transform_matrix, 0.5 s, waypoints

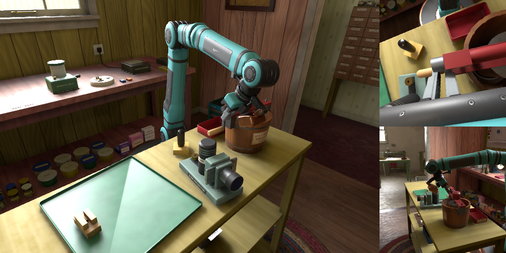R 491 -299 171, -49 20 -84, 43 90 -3, 10. Camera 758 -1060 556, -43 77 -47, 87 49 1
matrix: -0.757 0.426 -0.495 0.491 0.375 0.904 0.205 -0.299 0.535 -0.030 -0.844 0.171; gripper: 0.010

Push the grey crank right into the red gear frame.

matrix: -0.842 0.427 -0.330 0.515 0.410 0.904 0.123 -0.319 0.351 -0.031 -0.936 0.217
